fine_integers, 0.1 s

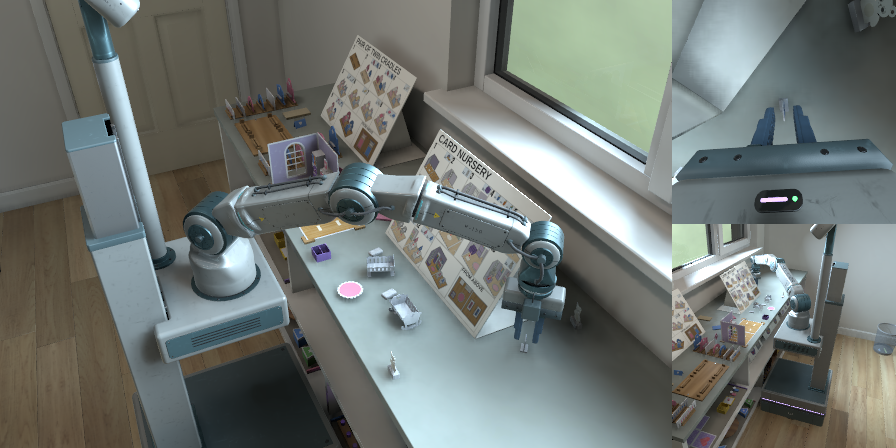R 561 -482 762, -1 1 -100, 73 -68 -1, 24. Base. Camera -110 -1229 1710, 29 77 -57, 92 -38 -5
56143,-48221,76156,-28691,-12492,116,2428,0,0,0

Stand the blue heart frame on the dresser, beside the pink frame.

56122,-48237,75476,-28712,-12500,101,2428,-2,5,3
